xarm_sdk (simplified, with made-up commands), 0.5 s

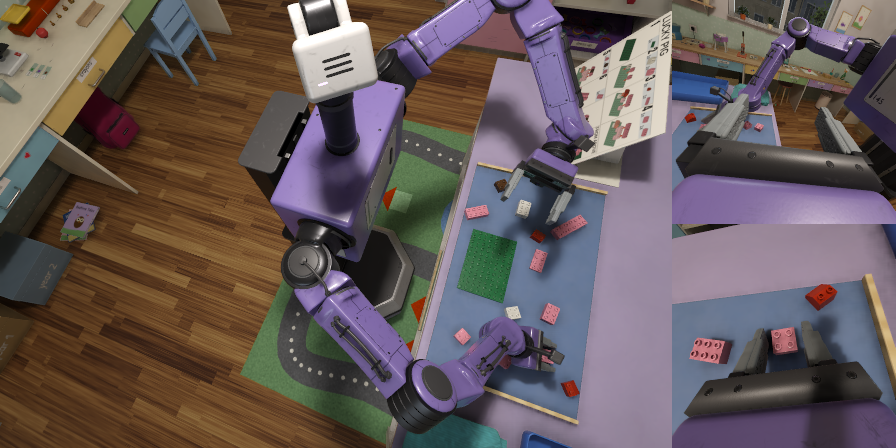R 639 -188 32, 74 8 -66, 11 -99 0, 48. L 446 57 320, -21 -98 -7, -97 20 10, 94. Base. Camera 258 -362 1077, -24 30 -92, 92 36 -13
right.set_servo_cartesian([638.8, -188.0, 32.1, -179.7, -48.3, 5.9])
right.set_gripper_position(436)
left.set_servo_cartesian([445.8, 57.5, 319.9, 125.4, -83.0, -47.2])
left.set_gripper_position(850)
base.move(0.0, 0.0, 0.0)

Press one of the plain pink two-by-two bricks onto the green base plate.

right.set_servo_cartesian([637.7, -187.5, 43.0, -179.7, -48.3, 5.9])
right.set_gripper_position(0)
left.set_servo_cartesian([445.9, 57.5, 319.8, 125.4, -83.0, -47.2])
